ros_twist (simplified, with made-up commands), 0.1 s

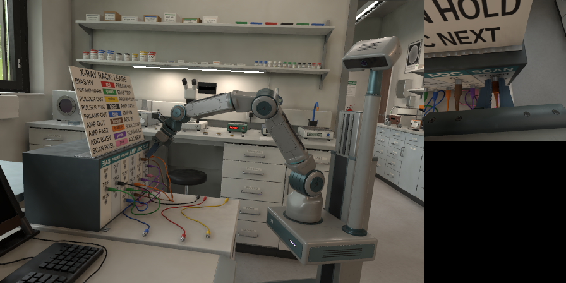R 705 -193 183, 55 -20 -81, -34 -94 0, 11. Base. Camera 712 1079 439, -21 -97 -15, -98 21 6

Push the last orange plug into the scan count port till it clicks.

twist: {linear: {x: -0.017, y: 0.009, z: 0.001}, angular: {x: 0.00, y: 0.00, z: 0.00}}
gripper: {position: 0.000}
cmd_vel: {linear: {x: 0.000, y: 0.000}, angular: {z: 0.00}}
